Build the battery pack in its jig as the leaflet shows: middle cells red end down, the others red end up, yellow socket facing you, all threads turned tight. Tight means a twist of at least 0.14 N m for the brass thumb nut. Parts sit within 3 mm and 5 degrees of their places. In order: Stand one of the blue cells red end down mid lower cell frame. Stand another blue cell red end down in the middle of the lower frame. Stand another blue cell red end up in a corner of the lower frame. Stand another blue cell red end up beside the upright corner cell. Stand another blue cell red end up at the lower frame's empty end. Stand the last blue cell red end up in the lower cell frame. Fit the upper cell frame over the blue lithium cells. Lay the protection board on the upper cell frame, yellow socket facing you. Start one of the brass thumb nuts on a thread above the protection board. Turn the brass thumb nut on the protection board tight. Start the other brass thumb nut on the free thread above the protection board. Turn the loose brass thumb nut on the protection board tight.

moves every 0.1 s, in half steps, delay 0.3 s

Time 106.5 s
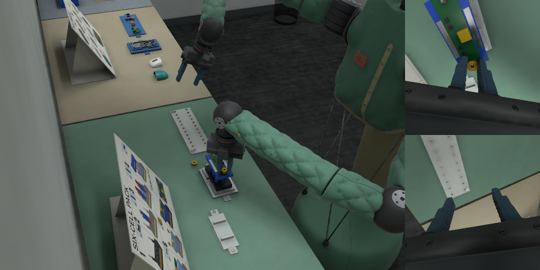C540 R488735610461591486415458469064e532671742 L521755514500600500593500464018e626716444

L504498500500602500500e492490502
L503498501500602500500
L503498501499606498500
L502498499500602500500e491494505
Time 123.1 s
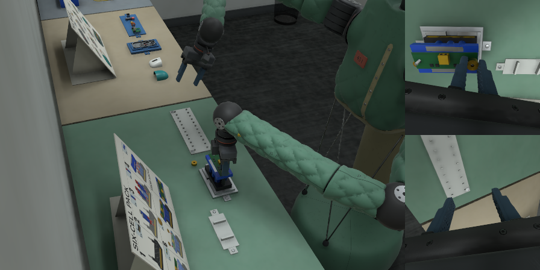C540 R488735610461591486415458469064e532671742 L521755513500600500513500401018e626712443

L503498501500602500500
L503498501500602500500
L503498501500602500500e494490501
L503498501500604500500
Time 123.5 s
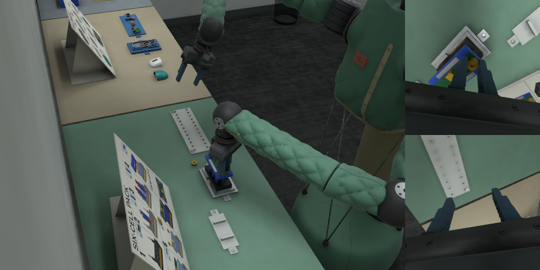C540 R488735610461591486415458469064e532671742 L521755513500600500432500427018e626709443

L503498501500604500500
L504498500500602500500
L504498500500588500500e493496504
L503498501500562500500
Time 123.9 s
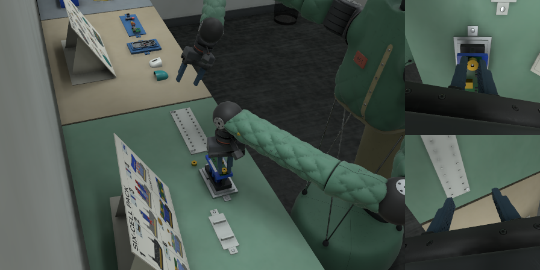C540 R488735610461591486415458469064e532671742 L521755513500600500400500497018e625706442

L503498501500542500500
L503498501500534500500
L503498501500534500500
L503498501500534500500
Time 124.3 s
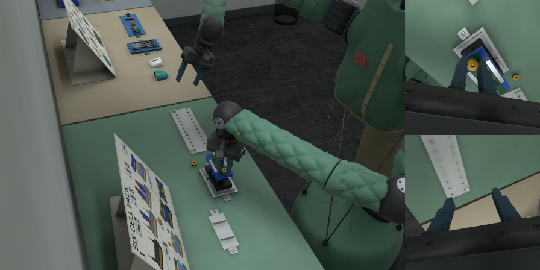C540 R488735610461591486415458469064e532671742 L521755514500600500415500552018e625705442

L504498500500546500500
L504498500500574500500e491498505
L504498500500594500500
L503500498500600500500e490498506
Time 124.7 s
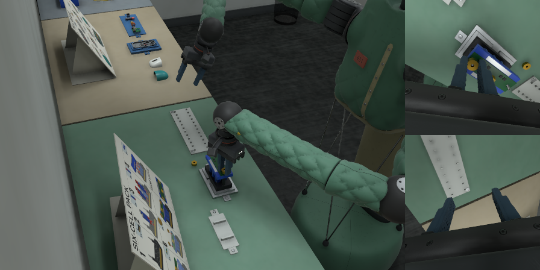C540 R488735610461591486415458469064e532671742 L521755514500600500432500574018e625705442

L503500498500602500500
L503498498500602500500
L503498498500582500500e490498506
L502498499499544498500
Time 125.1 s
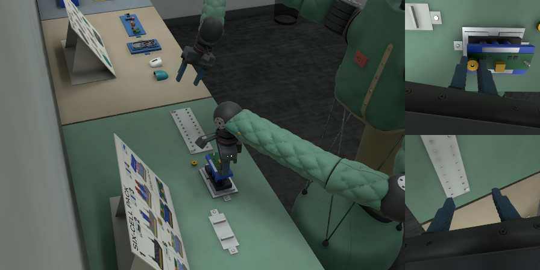C540 R488735610461591486415458469064e532671742 L521755513500600500497500600018e626703442

hold
hold
L503498498500498500510
L503498498500500500509
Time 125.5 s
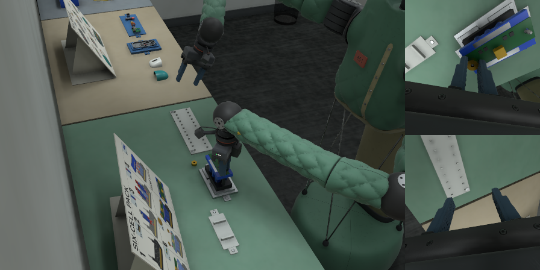C540 R488735610461591486415458469064e532671742 L521755513500600499544500590018e625702442

hold
hold
hold
hold
L503498501501494502500
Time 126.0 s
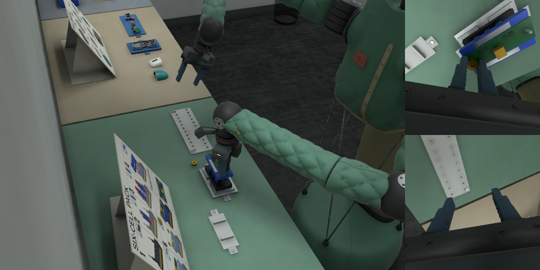C540 R488735610461591486415458469064e532671742 L521755513500600500544500590018e625702442

L503496501501458502500
L503496501500418500500e491506505
L502496499500400500500
L502496499500396500500
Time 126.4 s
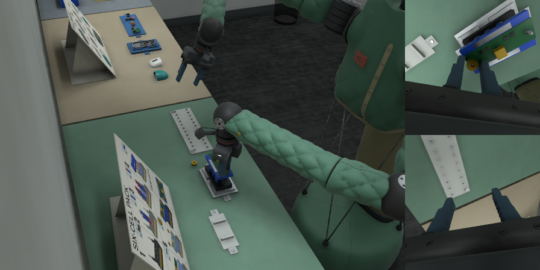C540 R488735610461591486415458469064e532671742 L521755513500600500538500593027e626702442

L502496499500394500500
L503498501500394500500e489512509
L503498501500392500500
L503498501500396500500
